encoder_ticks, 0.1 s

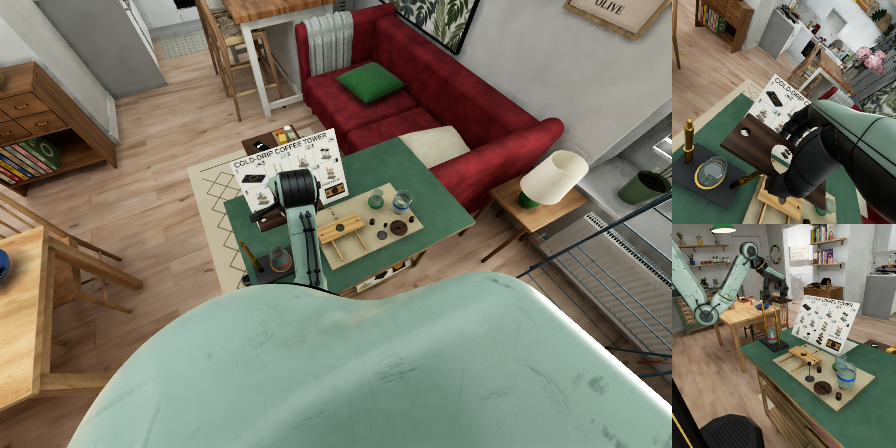R joints 29 9 133 10 -106 -11, 503 -177 324, -1 -1 -100, 98 -21 0, 66, tips 20 13 149, 30 99 150, 8 99 150, -13 52 67. Torso joints 839. Camera 84 -40 953, 40 -30 -86, -60 -80 0
2379,2155,3558,2159,841,1921,66,20,13,149,30,99,150,8,99,150,-13,52,67,839

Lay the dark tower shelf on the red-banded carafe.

2294,2146,3563,2111,853,1980,51,20,37,146,30,86,149,7,87,148,-13,52,67,839
